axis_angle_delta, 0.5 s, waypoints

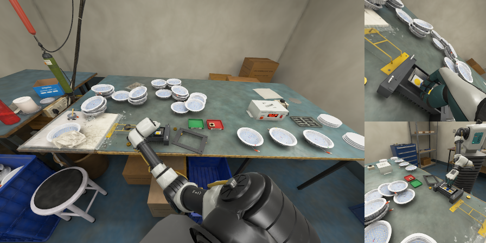R 582 -325 61, 7 -7 -99, 73 -68 10, 0, tips 14 40 123, 23 55 126, 6 54 126, -10 43 55, -22 42 51. Base. Head -45 38. Camera 90 -65 643, 51 -56 -66, -70 -71 5

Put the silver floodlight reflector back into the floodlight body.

position: -0.7 0.7 0.3; rotation: 0.68 0.72 -0.12 16.8; gripper: 2.8; thumb: 0.0 -1.6 0.1; index: 0.0 1.0 -0.1; middle: 0.1 1.0 -0.1; ring: 0.0 -0.4 0.8; little: 0.1 -0.2 0.7
base: 0.0 0.0 0.0
